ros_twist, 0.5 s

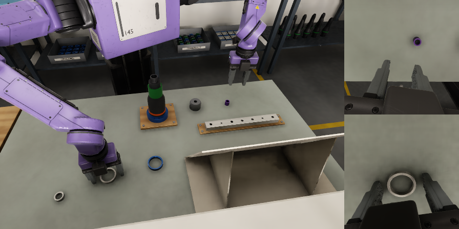R 468 -329 14, 0 0 -100, -25 -97 0, 74. L 410 254 92, 0 0 -100, -57 -82 0, 42. Base. Camera 838 -314 601, -59 36 -72, 53 85 -2

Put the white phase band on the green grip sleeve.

right_twist: {linear: {x: -0.001, y: 0.001, z: 0.001}, angular: {x: 0.00, y: 0.00, z: 0.00}}
right_gripper: {position: 0.038}
left_twist: {linear: {x: 0.000, y: 0.000, z: 0.000}, angular: {x: 0.00, y: 0.00, z: 0.00}}
left_gripper: {position: 0.042}
cmd_vel: {linear: {x: 0.000, y: 0.000}, angular: {z: 0.000}}
